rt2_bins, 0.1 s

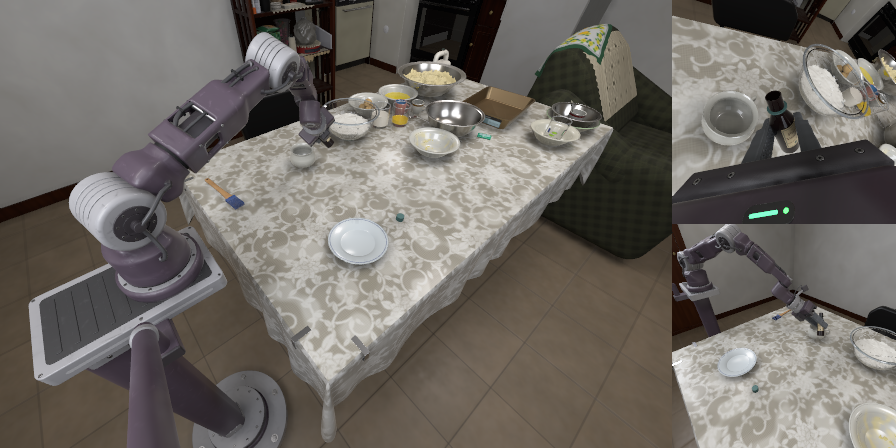R 694 333 880, 53 55 -65, 81 -10 58, 32. Camera 161 -398 1387, 43 53 -73, 77 -63 0

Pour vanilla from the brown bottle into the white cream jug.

0 127 130 128 127 127 130 193
